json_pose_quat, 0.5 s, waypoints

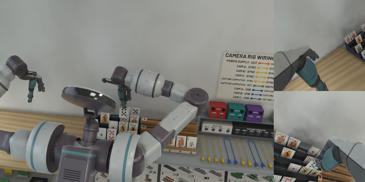R 645 -50 222, -11 -7 -99, 98 -16 -10, 0, tips 21 48 153, 25 65 155, 9 54 87. L 490 450 305, 0 0 -100, -100 0 0, 119, tips 21 14 152, 30 -130 154, 6 -130 154. Camera -953 -417 1117, 88 16 -44, 20 -98 4
{"right": {"position": [0.645, -0.050, 0.222], "rotation": [0.011, -0.759, -0.648, 0.064], "gripper": 0.000, "thumb": [0.021, 0.048, 0.153], "index": [0.025, 0.065, 0.155], "middle": [0.009, 0.054, 0.087]}, "left": {"position": [0.490, 0.450, 0.305], "rotation": [0.001, 0.707, -0.707, 0.001], "gripper": 0.119, "thumb": [0.021, 0.014, 0.152], "index": [0.030, -0.130, 0.154], "middle": [0.006, -0.130, 0.154]}}

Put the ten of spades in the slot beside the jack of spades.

{"right": {"position": [0.607, -0.222, 0.124], "rotation": [0.034, -0.754, -0.649, 0.096], "thumb": [0.022, 0.050, 0.152], "index": [0.025, 0.062, 0.155]}, "left": {"rotation": [0.000, 0.708, -0.707, 0.000]}}
